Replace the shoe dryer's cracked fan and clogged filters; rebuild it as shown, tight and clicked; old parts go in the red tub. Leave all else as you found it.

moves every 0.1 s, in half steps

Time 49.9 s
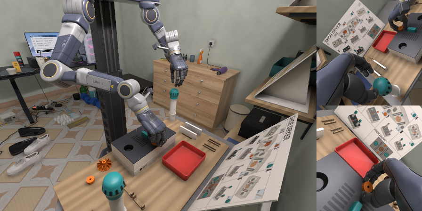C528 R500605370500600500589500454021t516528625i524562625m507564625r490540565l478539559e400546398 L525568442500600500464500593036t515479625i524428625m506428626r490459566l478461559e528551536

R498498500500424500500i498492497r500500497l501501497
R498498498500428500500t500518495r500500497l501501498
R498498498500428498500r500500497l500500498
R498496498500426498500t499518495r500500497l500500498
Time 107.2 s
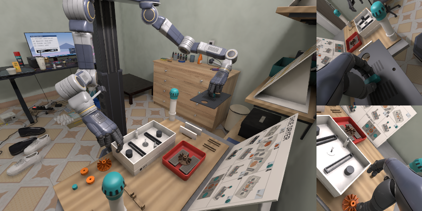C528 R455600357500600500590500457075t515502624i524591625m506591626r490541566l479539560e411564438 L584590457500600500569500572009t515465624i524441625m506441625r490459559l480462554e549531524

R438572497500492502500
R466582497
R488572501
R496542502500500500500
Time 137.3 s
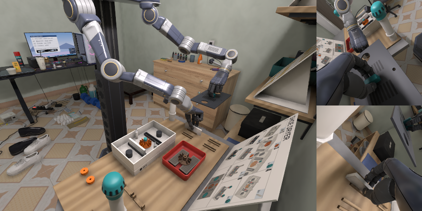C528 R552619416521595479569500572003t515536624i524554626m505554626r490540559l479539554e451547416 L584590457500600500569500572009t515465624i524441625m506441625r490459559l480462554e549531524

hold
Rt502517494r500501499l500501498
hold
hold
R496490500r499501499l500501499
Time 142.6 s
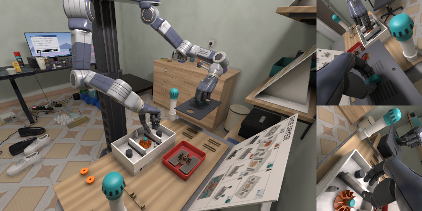C528 R494602386523595481569498573025t514526624i524565626m505566626r490541558l478540552e411562425 L557590428500600500570500572009t515465624i524441625m506441625r490459559l480462554e544536513

R423484432514526505500t501491500m501511500r500499504 L420496421e490500445
R419494427514526505500t500497500r500500503l501499504 L422496422e488498443
R419498429513526507500r500500502l501499504 L422498422498502500500e487494439
R421496430513526507500r500500502 L424498424
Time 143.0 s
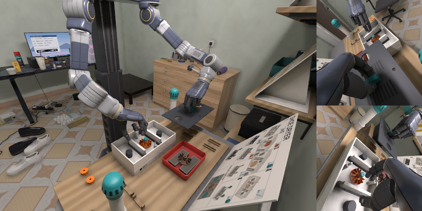C528 R477600370516598487582495558044t515517624i524576626m506577626r490540563l479539558e408561422 L540590411499600501570500571009t515465624i524441625m506441625r490459559l480462554e542536501

R421496430511526507500r500500502l500500502 L422498426
R421496430511526509500r500500502e479482460 L419498427
R421496430511528509500r500500502e477478456 L417500433
R421496430509528509500 L413502439
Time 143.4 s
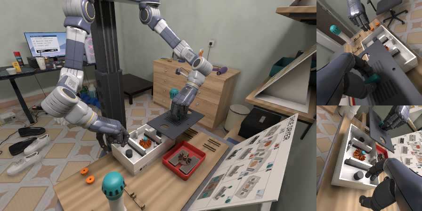C528 R459600355508599494592495539044t515517624i524576626m506577626r490540565l478539560e404557414 L523591394499600501570500571009t515465624i524441625m506441625r490459559l480462554e536534487

R421496432509526511500 L406506446
R425502434509526511500 L403508454e464490447
R444534451506520506500 L401510462
R466568473502512504500 L404512470
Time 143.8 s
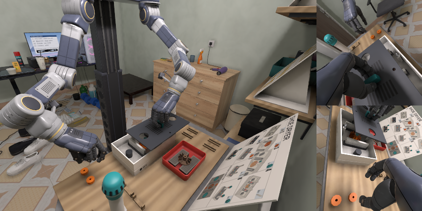C528 R444603341501600500598499521044t515517624i524576626m506577626r490540566l478539560e401552405 L501593383499600501571500571009t515465624i524441625m506441625r490459559l480462554e528532476

R487580491 L423522480
R498570500 L449528488
R502540504 L474520496500500500500
R502510504
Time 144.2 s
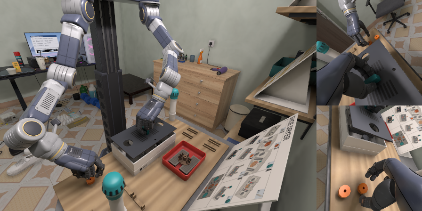C528 R442617339500600500598499520044t515517624i524576626m506577626r490540566l478539560e403551403 L489599379499600501571500571009t515465624i524441625m506441625r490459559l480462554e521533471

R500498504 L500496504
hold
hold
hold
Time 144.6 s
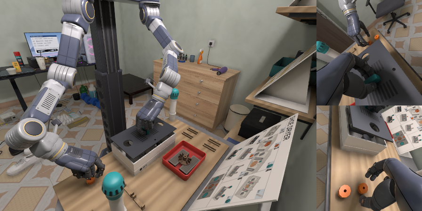C528 R442617339500600500598500520044t515517624i524576626m506577626r490540566l478539560e403551404 L489598379499600501571500571009t515465624i524441625m506441625r490459559l480462554e521533471

R502498504
R502496504 L502496506
R502496504
hold
hold
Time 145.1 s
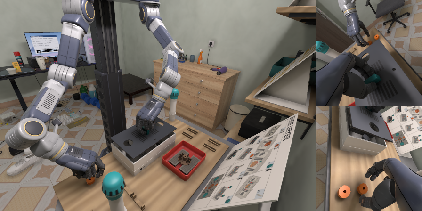C528 R442617339500600500598500520044t515517624i524576626m506577626r490540566l478539560e403551404 L489598380499600501571500571009t515465624i524441625m506441625r490459559l480462554e521534471

hold
L500506502
L500514502
L500516502
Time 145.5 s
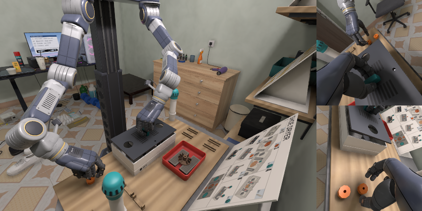C528 R442617339500600500598500520044t515517624i524576626m506577626r490540566l478539560e403551404 L489600379499600501570500571009t515465624i524441625m506441625r490459559l480462554e520534471

L500514502
L500516504
L500518504
L500512504
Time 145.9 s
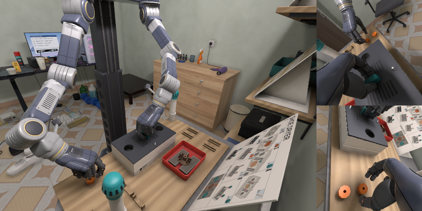C528 R442617339500600500598500520044t515517624i524576626m506577626r490540566l478539560e403551404 L489605379499600501571500571009t515465624i524441625m506441625r490459559l480462554e518535470

hold
hold
hold
R502512500t500505500i500494500m500494500 Lt501490497i499504499m500505498l499500500
R502526500500500502500 Lt499500500i500500501m500501500l500500501
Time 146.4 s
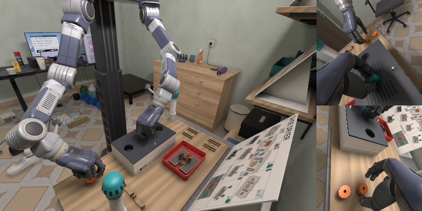C528 R442618339500600500598500520042t515518624i524574626m506575626r490540566l478539560e403551403 L489605379499600500571500571009t515465624i524441625m506441625r490459559l479462554e518535470

R502528500t500505500i500494500m500494500 L500498504t500502500i500499500m500499500l501500500
R502522500t500504500i500493500m500494500 Lt500502500i500497500m500497500l501500500
R500512502500502500500t500504500i500493500m500494500 Lt500503499i500496499m500496499
Rt500504500i500493500m500494500 L502496504t500508500i500492500m500492500r500500502l500500501
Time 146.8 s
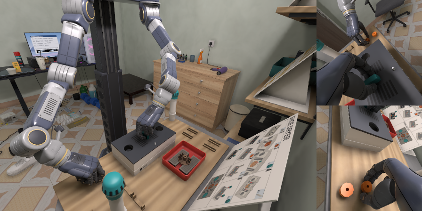C528 R442624338499600500598500519027t515524625i524565626m506567626r490540566l478539560e405550401 L489605379499600501571500571015t515468624i524438625m507438625r490459559l479462554e518535470

Rt500505500i500493500m500494500 L500484504t500511500i500490500m500490500r500502503l500500503
Rt500505500i500493500m500494500 L500474504r500502503
R500498502t500502499i500497499m500498499 L500468504r500501503
Rt501509498i499496498m500496498r500500499l501500499 L500470504l501500501
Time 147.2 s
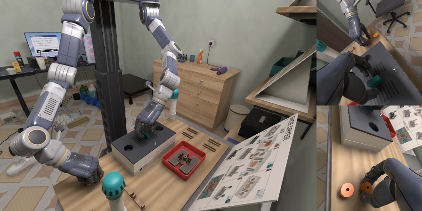C528 R442624338500600500598500519021t515525625i524560626m506562626r490540566l478539560e405550401 L489600379499600500571500571035t515478624i524428625m507428625r490461562l479462557e520534471

Rt502517495i498494497m500494496r500500497l501500497 L500480502r500500502l501499501
Rt502520494i498491497m499492496 Lr500500502
Rr500500497l501500497 Ll500499501
Rt501518495i499490497m500491497r500500497l501500497 Lr500499501l500500501
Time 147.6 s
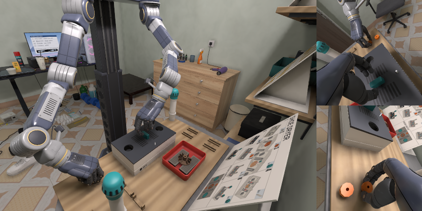C528 R442624338499600500598500519019t515528624i524560626m506562625r490540563l479539557e405550401 L489598379499600501571500571036t515479624i524428625m507428625r490461565l479461558e520534471

R500492504500498500500r500500497 L500492506t500504500i500496500m500496500r500499501l500500501
R502462506500486500500r500500497l500500498 L502458506500488500500t500512500i500488500m500487500r500499501e525490510
R504430506500474500500 L503422510500474498500t500520500i500480500m500480500e544484522
R509410517500464500500t502518495m499490496r500501497l500501498 L512402523498464498500t500521500i500479500m500479500e553486534
